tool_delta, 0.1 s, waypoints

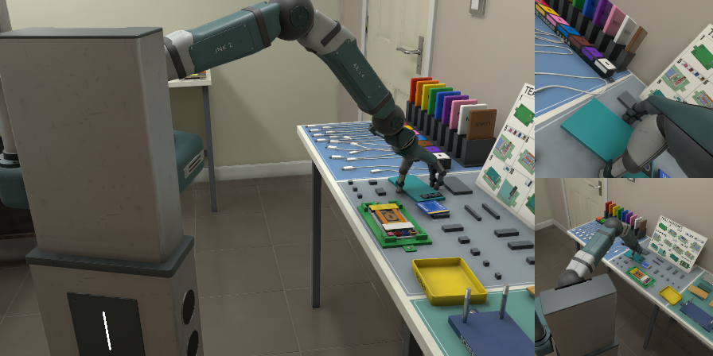R 376 557 1257, -2 99 10, 96 0 26, 86, tips 15 -3 124, 21 97 126, 4 99 125. Base. Camera 573, -1 38 92, 100 3 0

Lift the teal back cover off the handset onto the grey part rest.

R500500501500500500501i500501500m500501499 B500500500
